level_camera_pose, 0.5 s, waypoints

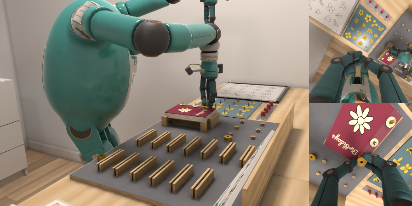R 180 285 1034, 0 100 2, -13 -2 99, 14, tips 0 -15 145, 12 15 147, -12 17 147. L 229 38 1281, 1 100 0, 1 0 -100, 0, tips 0 5 144, 12 -4 147, -12 -4 147. Base. Camera 375, -1 26 97, 100 5 0
R545571508500600502487498599014t500500500i500500500m500500500 L557509570501600500501500400000t500500500i500500500m500500500 B500500500

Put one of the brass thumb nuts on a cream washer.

R544571509503600500585497553000t500512495i500492497m500488495 L557510570500600501501501400000t500500499i500503499m500503499
